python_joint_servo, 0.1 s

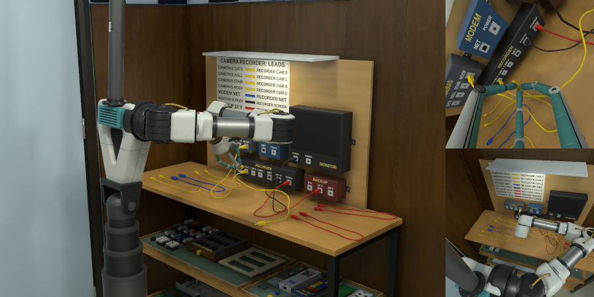R joints 90 41 -88 130 -137 84 82, 549 -42 118, 69 12 -71, -70 -11 -70, 8, tips 0 -14 200, 8 4 199, -7 4 199. Torso joints 299. Base. Camera -1024 -1636 717, 66 71 -23, 73 -68 -1
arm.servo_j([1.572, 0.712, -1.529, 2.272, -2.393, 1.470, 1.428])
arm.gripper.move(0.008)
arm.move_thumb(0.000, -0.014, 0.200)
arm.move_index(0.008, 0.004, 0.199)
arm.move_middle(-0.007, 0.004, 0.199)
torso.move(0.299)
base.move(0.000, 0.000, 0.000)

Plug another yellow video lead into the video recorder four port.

arm.servo_j([1.516, 0.612, -1.575, 2.122, -2.496, 1.499, 1.516])
arm.gripper.move(0.000)
arm.move_thumb(0.000, -0.013, 0.200)
arm.move_index(-0.001, 0.003, 0.197)
arm.move_middle(0.000, 0.003, 0.197)
